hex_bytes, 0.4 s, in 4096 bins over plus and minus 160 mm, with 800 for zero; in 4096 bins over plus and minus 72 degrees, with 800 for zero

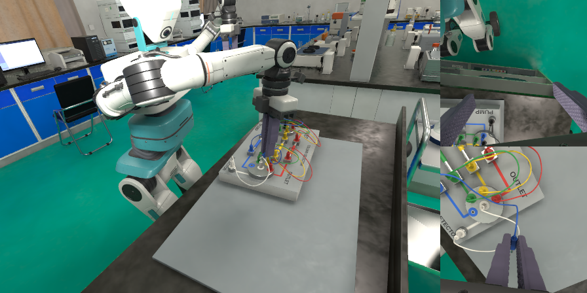R 104 372 564, -9 99 -5, 41 -1 -91, 11. L 33 252 1143, 0 100 0, 31 0 95, 128. Base. Camera 558, -4 52 85, 100 8 0

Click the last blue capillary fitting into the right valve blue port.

7BC5CD7C87A7A6DAABFFF800800800800800800000800800800
